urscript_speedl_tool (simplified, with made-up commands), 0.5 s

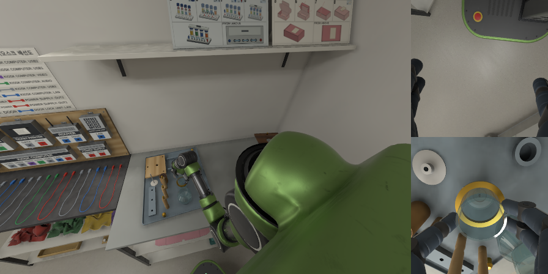R -150 749 477, 0 100 0, 89 0 -46, 47, tips 0 -31 145, 12 33 146, -12 33 146. L -183 874 -216, -9 99 8, 72 12 -68, 126, tips 0 75 145, 12 -74 147, -12 -74 147. Base. Head -47 41. Camera 1616, 0 65 76, 100 0 0

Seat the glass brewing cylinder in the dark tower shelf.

right: speedl(in_tool([0.002, 0.001, -0.042, 0.00, 0.00, 0.00]), a=5)
right: rq_move(189)
right: set_thumb([0.000, 0.000, 0.000])
right: set_index([0.000, 0.000, -0.002])
right: set_middle([0.000, 0.000, 0.000])
left: speedl(in_tool([0.000, 0.000, 0.000, 0.00, 0.00, 0.00]), a=5)
left: rq_move(0)
left: set_thumb([0.000, 0.000, 0.000])
left: set_index([0.000, 0.000, 0.000])
left: set_middle([0.000, 0.000, 0.000])
set_base([0.000, 0.000, 0.000])
set_head([0.00, 0.00])
